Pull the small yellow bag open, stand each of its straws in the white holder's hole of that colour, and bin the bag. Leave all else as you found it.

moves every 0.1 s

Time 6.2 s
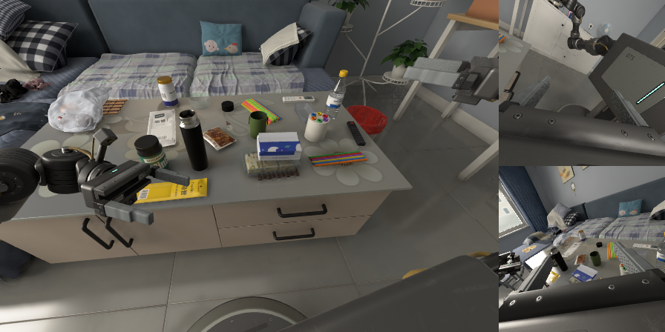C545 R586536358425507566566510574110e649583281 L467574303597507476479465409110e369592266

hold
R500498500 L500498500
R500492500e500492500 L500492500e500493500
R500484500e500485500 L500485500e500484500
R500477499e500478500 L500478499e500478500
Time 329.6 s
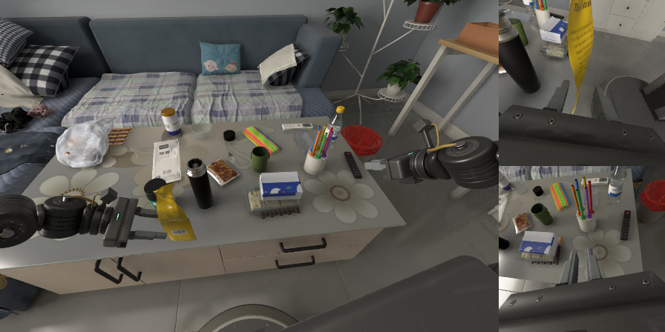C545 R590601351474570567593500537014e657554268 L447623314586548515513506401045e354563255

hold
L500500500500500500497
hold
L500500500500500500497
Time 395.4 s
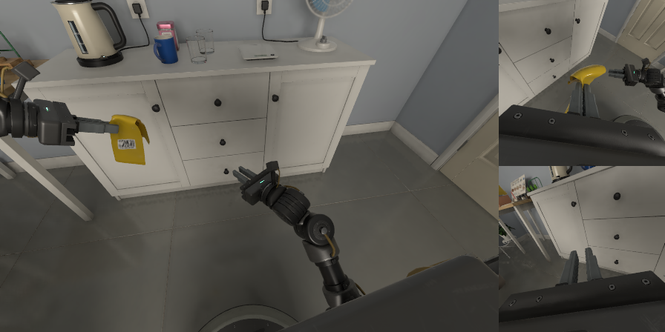C545 R492616359434517573574500567014e564647265 L423568349563553557567500426002e353538252

R499500500 B551503559
B556503565
L499501500 B560504570
B564504574
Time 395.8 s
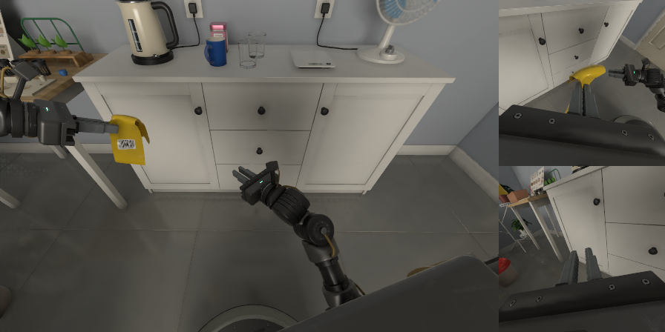C545 R492616359434517573574500567014e564647265 L423568349563553557567500426002e353538252

L499500500 B567505578
B569505580
R499500500 L499499499 B572506584
B571506583
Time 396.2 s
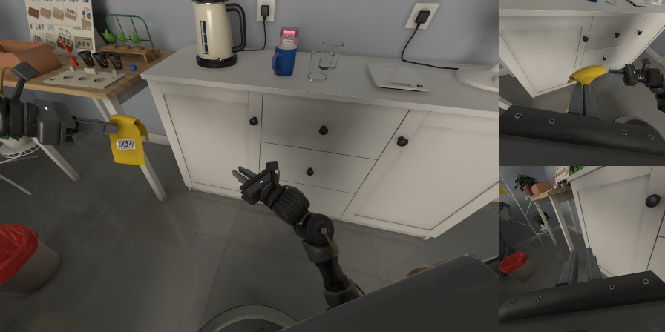C545 R492617359434517573574500567014e564647264 L423568348563553557567500426002e353538251

B573506585
B573506583
B572506582
R500499499 B571506582
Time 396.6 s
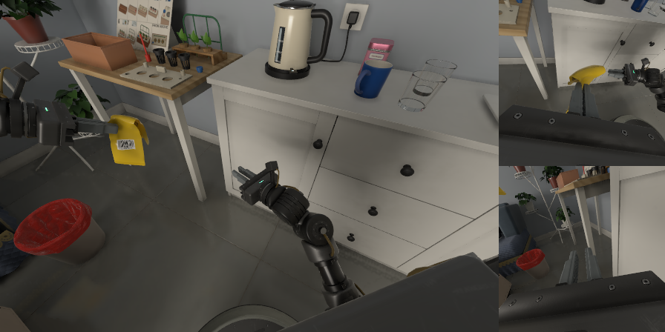C545 R492617359434517573574500567014e563647264 L423568348563553557567500426002e352538251

B568506578
B565505574
B562505570
R501500500 B557504565
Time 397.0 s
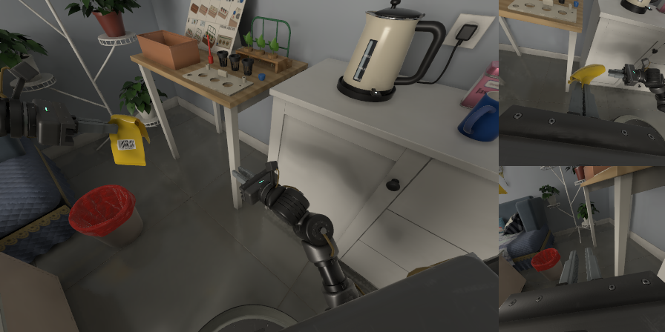C545 R492617359434517573574500567014e563647264 L423568348563553557567500426002e353538251

L500500500 B552504560
B548503555
B543503549
B537502541
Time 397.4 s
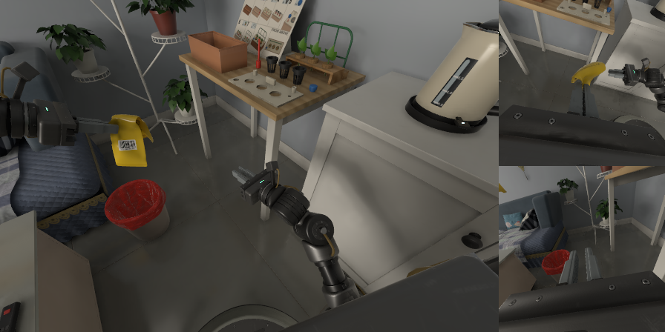C545 R492617359434517573574500567014e564647264 L423568348563553557567500426002e353538251

R501499499 L501499499 B531502534
B525502526
B517501518
R502499499 L502499500 B510501509
